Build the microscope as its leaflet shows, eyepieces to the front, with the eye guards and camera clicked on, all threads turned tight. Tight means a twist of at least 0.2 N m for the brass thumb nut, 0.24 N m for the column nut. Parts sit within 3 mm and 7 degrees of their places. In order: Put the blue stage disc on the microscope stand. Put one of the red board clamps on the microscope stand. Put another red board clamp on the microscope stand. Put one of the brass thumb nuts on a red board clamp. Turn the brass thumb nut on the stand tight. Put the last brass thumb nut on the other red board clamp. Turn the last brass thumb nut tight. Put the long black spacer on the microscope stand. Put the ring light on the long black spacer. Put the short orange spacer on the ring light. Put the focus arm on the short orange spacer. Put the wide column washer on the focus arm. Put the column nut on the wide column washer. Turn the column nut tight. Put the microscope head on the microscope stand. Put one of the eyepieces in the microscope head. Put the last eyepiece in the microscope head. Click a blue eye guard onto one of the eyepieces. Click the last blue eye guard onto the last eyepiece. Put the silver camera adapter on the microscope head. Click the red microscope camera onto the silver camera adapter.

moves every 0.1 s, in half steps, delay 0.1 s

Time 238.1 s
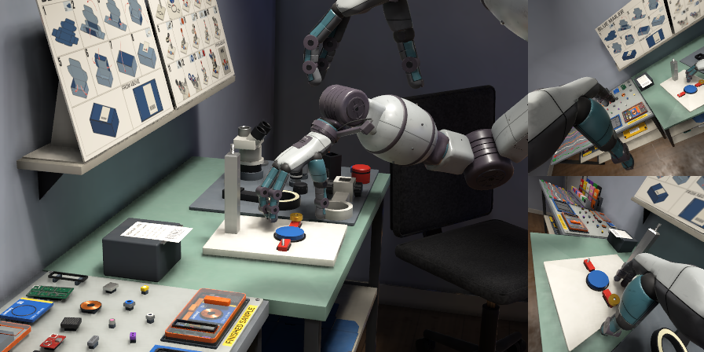C517 R516651685497599485410491457091t522501654i533615655m509610655e632642758 L538557567500600500598500478119t522514652i530370654m506370654e632552484

Rt500510500i500490500m500489500
Rt500509500i500489500m500489500
Rt500509500i500489500m500489500
Rt500509500i500490500m500490500
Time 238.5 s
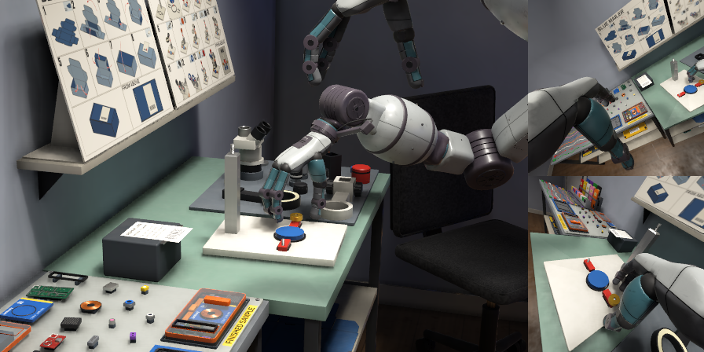C517 R516651685497599485410491457065t522513654i534602655m509596655e632642758 L538557567500600500598500478119t522514652i530370654m506370654e632552484

Rt500509500i500490500m500495500
Rt500510500i500494500m500496500
Rt500510500i500494500
Rt500503499i500496499m500496499
